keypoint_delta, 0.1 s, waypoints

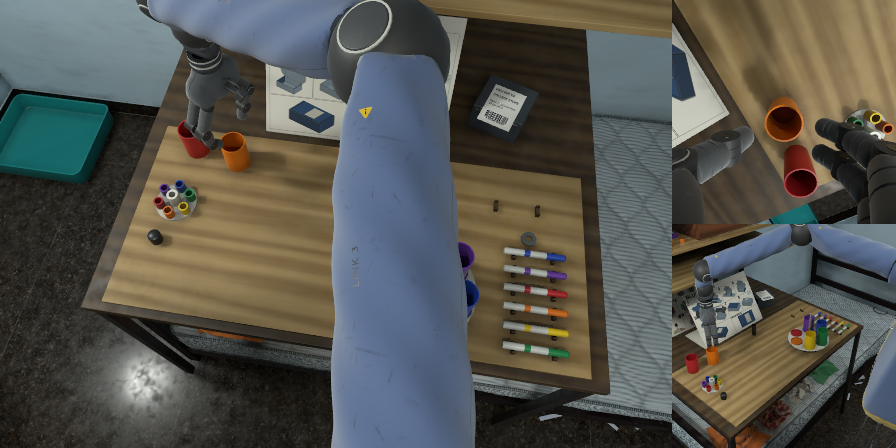R -240 866 662, 0 100 -1, -64 -1 -77, 63, tips 0 -43 176, 15 42 179, -15 42 178. Base. Camera 1797, -1 90 44, 100 1 0

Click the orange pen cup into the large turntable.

R501500500497499498503500505t500500500i500501500m500500500 B500500501
